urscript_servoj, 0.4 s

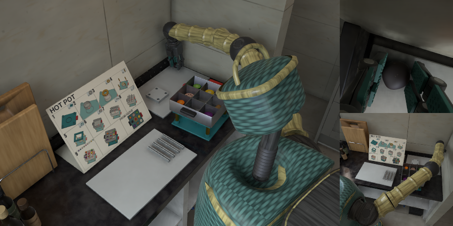R joints 103 33 48 44 -68 -73 84, 997 -534 35, 4 -20 -98, -98 -21 0, 38. Torso joints 508. Base. Camera -230 523 1121, 58 -47 -67, -64 -77 -1
servoj([1.7959, 0.5685, 0.8338, 0.7667, -1.1944, -1.2814, 1.4601])
rq_move(169)
set_torso([0.508])
set_base([0.000, 0.000, 0.0000])

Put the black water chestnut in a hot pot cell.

servoj([1.7939, 0.5669, 0.8339, 0.7628, -1.1923, -1.2815, 1.4579])
rq_move(255)
set_base([0.000, 0.000, 0.0004])
